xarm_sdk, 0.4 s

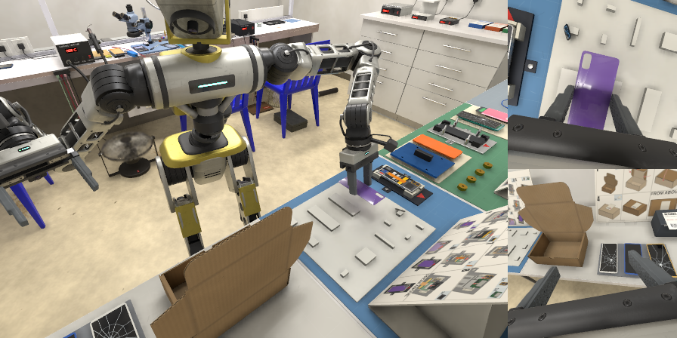R 287 -357 250, 78 36 -52, 45 -89 5, 110. L 345 346 68, 31 6 -95, 21 -98 0, 57. Base. Camera 766 -195 609, -71 33 -62, 42 91 0
right.set_servo_cartesian([287.4, -357.5, 250.2, 174.2, -58.7, 31.6])
right.set_gripper_position(850)
left.set_servo_cartesian([344.9, 345.7, 68.3, 179.9, -18.4, 12.1])
left.set_gripper_position(442)
base.move(0.0, 0.0, 0.0)

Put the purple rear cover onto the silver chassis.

left.set_servo_cartesian([335.4, 442.1, 64.9, 179.9, -18.4, 11.6])
left.set_gripper_position(412)
